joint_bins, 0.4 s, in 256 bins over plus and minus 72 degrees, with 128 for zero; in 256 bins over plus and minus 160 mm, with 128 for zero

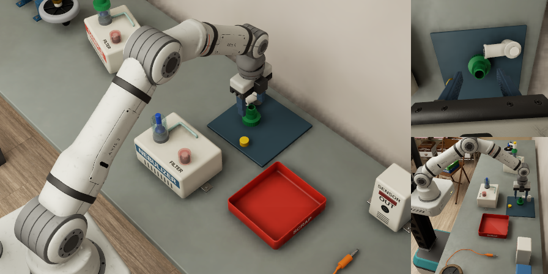R joints -15 52 75 0 53 -84, 695 173 892, 0 0 -100, 99 16 0, 62. Torso joints 518. Base. Camera -69 -832 2229, 34 56 -76, 82 -57 -5

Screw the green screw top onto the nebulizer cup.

128 134 129 128 121 128 143 128 128 128 128
